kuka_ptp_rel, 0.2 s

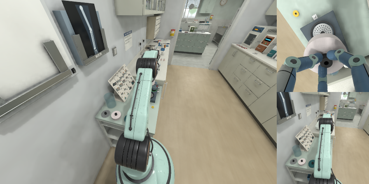R joints 103 54 50 6 76 -32, -142 -659 259, 2 -2 -100, 30 -95 2, 15, tips 0 -9 145, 16 8 146, -17 9 146. Torso joints 314. Base. Head -89 41. Camera -30 126 774, 1 -75 -66, -100 -2 0

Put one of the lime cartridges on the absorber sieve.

PTP_REL {A1 -0.01, A2 0.03, A3 0.39, A4 0.01, A5 -0.42, A6 -0.03}
GRIP(0.2)
SET_thumb({thumb_x 1.0, thumb_y 0.1, thumb_z 0.2})
SET_middle({middle_x 1.3, middle_y 0.9, middle_z 0.2})
